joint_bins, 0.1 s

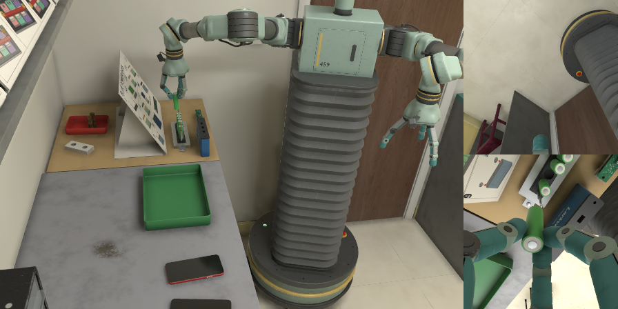R joints 110 13 97 113 47 85 -76, 238 -561 214, -7 1 -100, -35 94 4, 10, tips 0 -22 148, 7 5 146, -7 5 146. L joints 98 36 -86 91 -126 122 -77, 531 203 259, 0 0 -100, 0 -100 0, 142, tips 0 82 147, 71 -41 147, -71 -41 147. Torso joints 483. Base. Camera 1692 -194 929, -83 -9 -54, -13 99 3

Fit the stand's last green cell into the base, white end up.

128 128 128 127 128 128 128 0 128 128 128 128 128 128 128 128 128 128 128 128 128 128 128 128 255 128 128 128 128 128 128 128 128 128 128 125 137 125
